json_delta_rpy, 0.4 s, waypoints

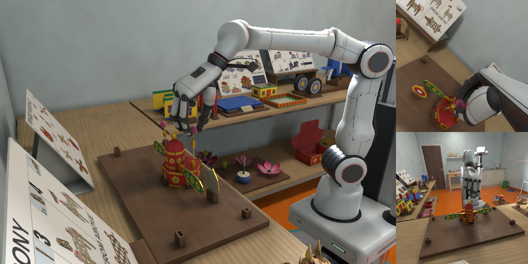R 528 -221 212, -2 -14 -99, 100 -6 -1, 18, tips 21 47 177, 34 86 178, 9 87 178, -14 61 80, -31 60 72. Base. Camera 985 511 542, -50 -78 -37, -84 54 0

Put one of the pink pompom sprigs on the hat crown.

{"arm": {"position": {"x": -0.6, "y": 2.8, "z": -6.0}, "rotation": {"roll": -1.1, "pitch": -1.3, "yaw": 0.0}, "grip": 0.03, "thumb": {"thumb_x": 0.9, "thumb_y": 11.2, "thumb_z": -3.1}, "index": {"index_x": -1.3, "index_y": -3.7, "index_z": -1.0}, "middle": {"middle_x": -0.3, "middle_y": -6.1, "middle_z": -2.4}, "ring": {"ring_x": -0.4, "ring_y": -0.2, "ring_z": 0.0}, "little": {"little_x": 1.0, "little_y": -1.0, "little_z": 0.7}}, "base": {"forward": 0.1, "left": 0.0, "turn_left": 0.0}}
